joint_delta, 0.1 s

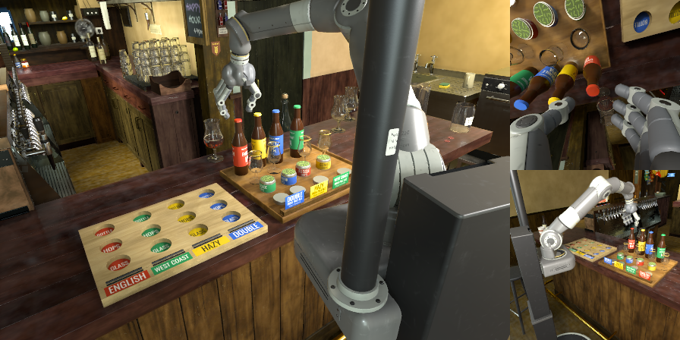R joints 21 47 58 72 -68 78 -77, 767 133 274, 27 5 -96, -1 100 5, 67, tips 0 -48 176, 30 43 178, 0 43 178, -30 43 178. Torso joints 987. Base. Camera -376 403 622, 85 -25 -46, -29 -95 -4

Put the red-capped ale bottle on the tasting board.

R501499501501500499500502t500501500i500502500m500502500r500502500 B500500500
